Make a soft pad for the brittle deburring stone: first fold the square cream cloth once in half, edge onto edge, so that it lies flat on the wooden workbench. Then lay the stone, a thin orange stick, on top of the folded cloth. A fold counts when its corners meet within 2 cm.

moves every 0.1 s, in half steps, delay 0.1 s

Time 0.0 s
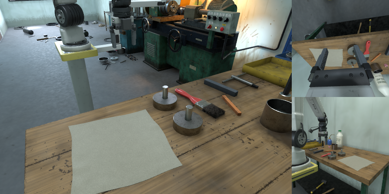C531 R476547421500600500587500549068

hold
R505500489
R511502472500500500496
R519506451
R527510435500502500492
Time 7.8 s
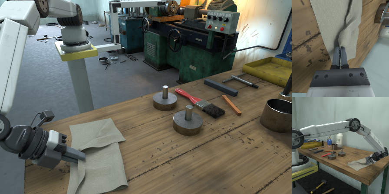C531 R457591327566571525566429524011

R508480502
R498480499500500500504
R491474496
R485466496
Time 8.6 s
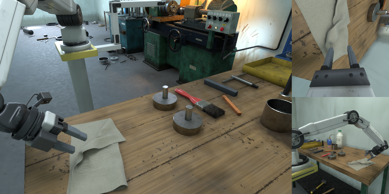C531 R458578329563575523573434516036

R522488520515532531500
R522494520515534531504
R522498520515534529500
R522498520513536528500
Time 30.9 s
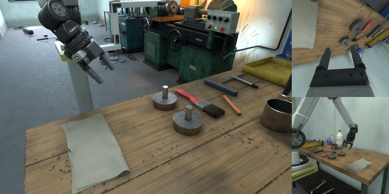C531 R472555374554584501536476590057

R575490515455454515504
R575494515457454516500
R575496515458454518503
R574496517460454519500
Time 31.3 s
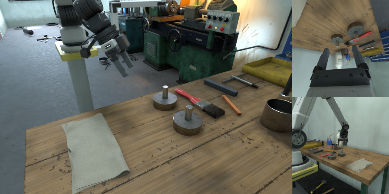C531 R490554378544589488500513599064

R576498518461454521503
R577500516463454523500
R577504516465452524500
R574506517466452526500
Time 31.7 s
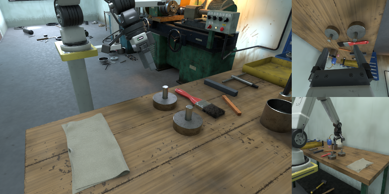C531 R506554382535591478463535586067

R574506517468452529500
R575506515470452529500
R575510515469452531500
R575512515471452532500
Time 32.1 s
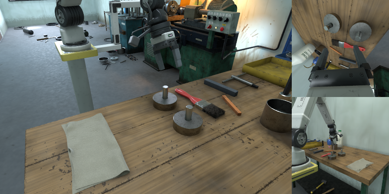C531 R522556385524591467429540558067

R573514515474452535500
R573514515476452535500
R575518515476452537500
R579522514478452538500
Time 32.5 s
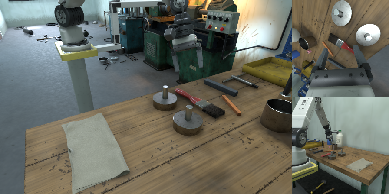C531 R537559389513590458406525523067

R585526516482454539500
R587532516485462533500
R589538517489470528500
R583542515493480519500
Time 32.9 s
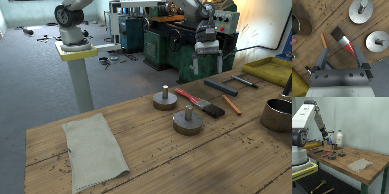C531 R553565392505587451400505498067

R575546513496488509500
R568550509
R559556505500498500500
R546560499
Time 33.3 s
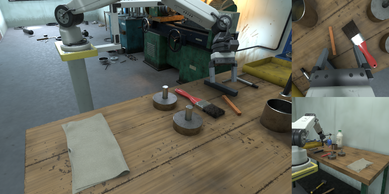C531 R568576394504587450400500492067

R528552497
R513540497
R507520498
R502508499
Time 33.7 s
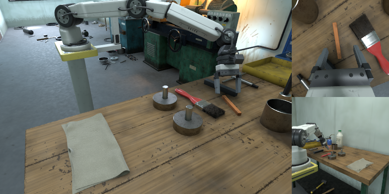C531 R572585393504587450400500492067

hold
hold
hold
R506498500500490500500
R513496497500482500500
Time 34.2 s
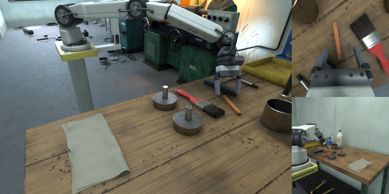C531 R572585393504587450400500491067

R515498498500480500500
R513502497500484500500
R509502498500490500500
hold
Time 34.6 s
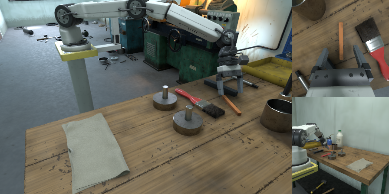C531 R574585393511587451402500479067

hold
hold
R489500503
R478500505
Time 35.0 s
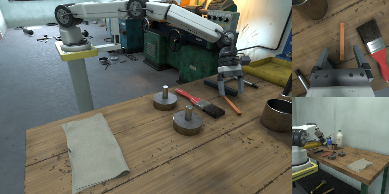C531 R573585393511587451402500478067

R483500504
hold
hold
hold
R503510497500502500500
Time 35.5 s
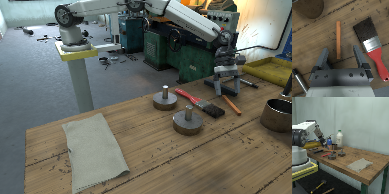C531 R572585393511587451402500478067

R508522492
R508532492500502500500
R508532494500502500500
R505530495
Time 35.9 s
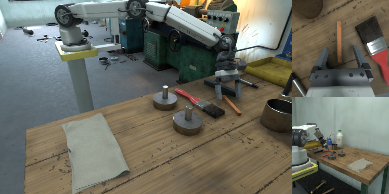C531 R573590392510587451402500479067

R503524497
hold
R500504500
R500500500
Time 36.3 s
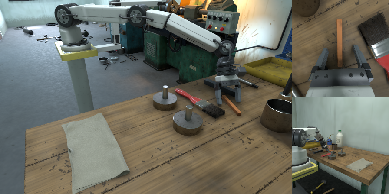C531 R574594392510587451402500480067

R500500500500500500460
R500498500500500500460
R500500500500500500460
R500500500500500500467
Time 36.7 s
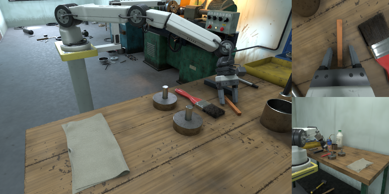C531 R574593392510587451402500480016

hold
R500500500500500500496
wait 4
R498482499
R494462498
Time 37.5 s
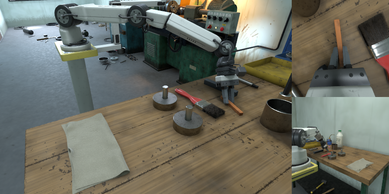C531 R573591392510587451402500480013

R484440492
R468432488
R449430481
R436438475
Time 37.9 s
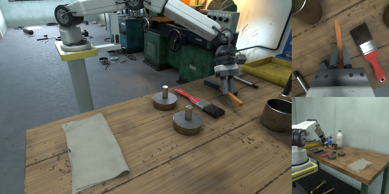C531 R565577388510587451402500480013

R425448470500502500500
R417458468
R412468467500504500500
R410474464
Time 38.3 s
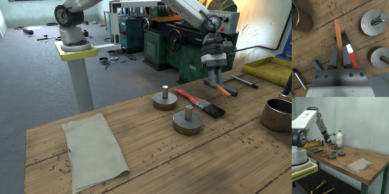C531 R548569382510587451402501481013

R408480464499504502500
R408486464
R408490464500502500500
R408494464500504500500
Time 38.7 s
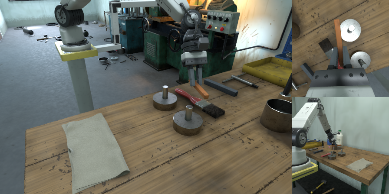C531 R531566375509587451401500483013

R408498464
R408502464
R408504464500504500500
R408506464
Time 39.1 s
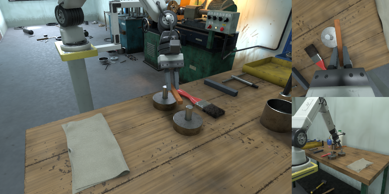C531 R512567367508587450401500485013

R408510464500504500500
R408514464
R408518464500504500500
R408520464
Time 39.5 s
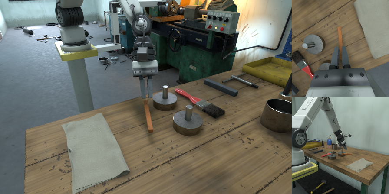C531 R492569359507587450401500488008

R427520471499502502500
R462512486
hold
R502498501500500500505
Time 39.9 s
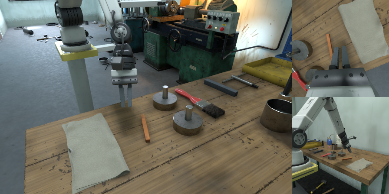C531 R483572355506587450401500488008

hold
hold
R514504502504500501512
R526508503510500501540
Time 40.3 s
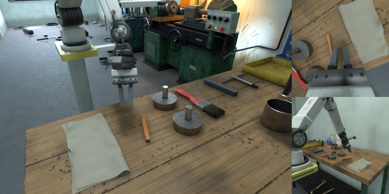C531 R484572355505587451401500488025

R532514504518500503529
R532520504522498504522
R531526506526498503500
R531530506530498504500
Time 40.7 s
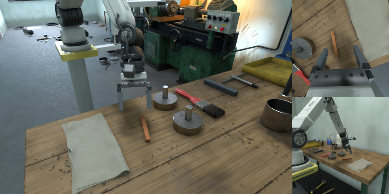C531 R491577357504594467401499488068

R529534508530498504500
R525536507526498503500
R517532505516500500500
R510528503506500500500
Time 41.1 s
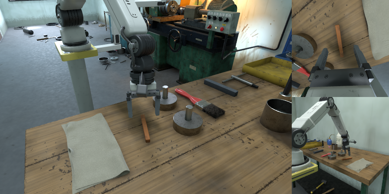C531 R496583358502598482401500487068

R504518501
hold
hold
R500512494
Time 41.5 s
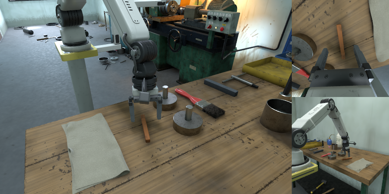C531 R496585358502598482401500487068

R501524488
R501532488
R503530490
R502528494
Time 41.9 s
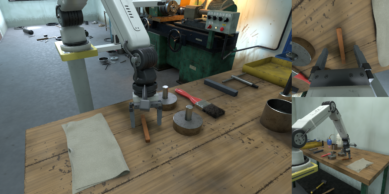C531 R497591356502598483401500487068

R501522496
R500512500
hold
hold
